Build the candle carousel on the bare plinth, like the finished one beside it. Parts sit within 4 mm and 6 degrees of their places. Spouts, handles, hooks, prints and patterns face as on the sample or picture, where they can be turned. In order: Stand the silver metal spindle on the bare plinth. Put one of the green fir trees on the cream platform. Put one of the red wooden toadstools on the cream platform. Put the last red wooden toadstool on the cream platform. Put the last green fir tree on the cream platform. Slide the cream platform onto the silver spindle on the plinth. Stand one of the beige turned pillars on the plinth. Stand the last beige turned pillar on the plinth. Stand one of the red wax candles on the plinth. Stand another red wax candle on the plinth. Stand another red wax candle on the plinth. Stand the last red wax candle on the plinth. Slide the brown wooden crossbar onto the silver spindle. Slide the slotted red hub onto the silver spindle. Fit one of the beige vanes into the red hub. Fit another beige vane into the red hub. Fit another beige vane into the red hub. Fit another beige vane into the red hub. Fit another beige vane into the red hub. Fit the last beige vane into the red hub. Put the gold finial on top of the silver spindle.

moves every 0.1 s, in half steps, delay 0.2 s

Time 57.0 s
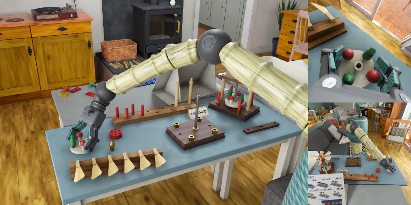C527 R424670494458573446421500561087e547569488

R526456505e526460505
R551444509e548442512
R575442516e566434518
R588446517500498500500e576434520
R592448518e580438519
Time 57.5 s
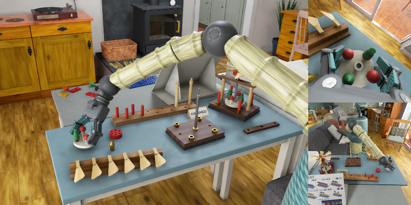C527 R432660495458573447421499562087e557557490

R592448518e579442515
R593448520500498498500e581446515
R595448520500496498500e582448510
R595448520e581450506
R592448518e582454502
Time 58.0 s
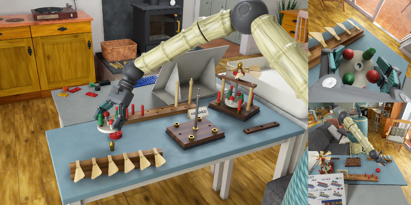C527 R457646500458573446421499561087e580541494

R592448518e584458500
R592448518e585460497
R592448518500498498500e583462496
R594450518e585466493
R594448518e586468489
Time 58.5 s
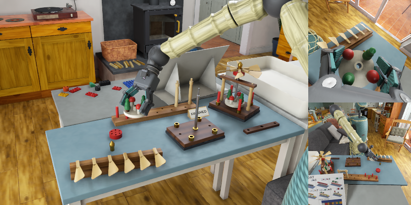C527 R483632506458573446420499560087e604529494

R595448520500496498500e585472487
R593448520e583474486
R592448518e582476482
R592448518e584478479
R592448518e583482477
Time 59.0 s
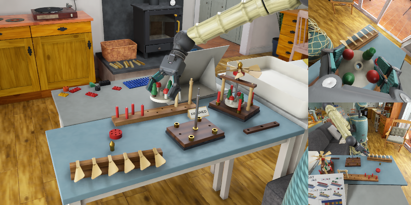C527 R508618511459573445419499559087e629521491

R593448520e581484476
R592454518e577490477
R579486515500496498500e561500488
R560520513e541510501
R533534509e520512508
